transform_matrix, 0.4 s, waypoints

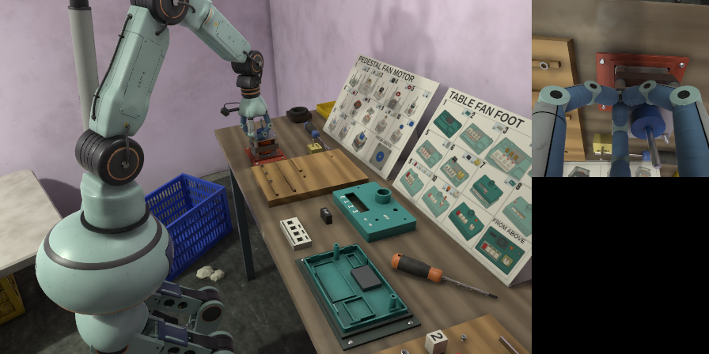R 374 245 82, -1 0 -100, 46 89 0, 5, tips 0 -11 134, 10 5 134, -8 5 134. Base. Camera 107 -934 633, 20 84 -50, 95 -29 -9
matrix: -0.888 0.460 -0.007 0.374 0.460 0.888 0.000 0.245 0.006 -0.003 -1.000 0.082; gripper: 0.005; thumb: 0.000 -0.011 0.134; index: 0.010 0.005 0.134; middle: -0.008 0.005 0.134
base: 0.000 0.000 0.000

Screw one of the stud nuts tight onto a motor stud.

matrix: -0.398 0.917 -0.006 0.374 0.917 0.398 0.004 0.244 0.006 -0.004 -1.000 0.081; gripper: 0.000; thumb: 0.000 -0.009 0.132; index: 0.007 0.003 0.132; middle: -0.006 0.004 0.132
base: -0.001 0.001 0.000
